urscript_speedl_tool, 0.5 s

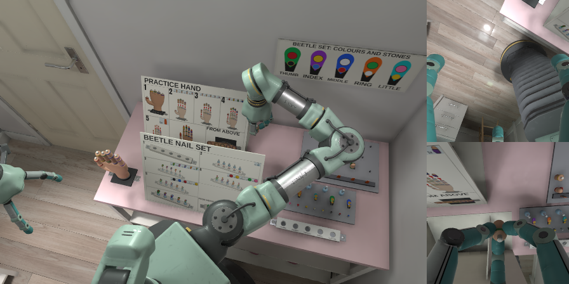R 68 911 568, 1 100 0, 66 -1 -75, 10, tips 0 -11 146, 13 8 146, -11 7 146. L -541 752 278, 0 100 0, 73 0 68, 142, tips 0 82 147, 71 -41 147, -71 -41 147. Base. Camera 1149, -7 87 49, 100 8 0

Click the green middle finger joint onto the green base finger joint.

speedl(in_tool([-0.210, -0.161, -0.113, 0.01, 0.01, -0.31]), a=5) # right
rq_move(220) # right
set_thumb([0.000, 0.000, 0.000]) # right
set_index([0.000, 0.000, 0.000]) # right
set_middle([0.000, 0.000, 0.000]) # right
speedl(in_tool([0.000, 0.000, 0.000, 0.00, 0.00, 0.00]), a=5) # left
rq_move(0) # left
set_thumb([0.000, 0.000, 0.000]) # left
set_index([0.000, 0.000, 0.000]) # left
set_middle([0.000, 0.000, 0.000]) # left
set_base([0.000, 0.000, 0.000])
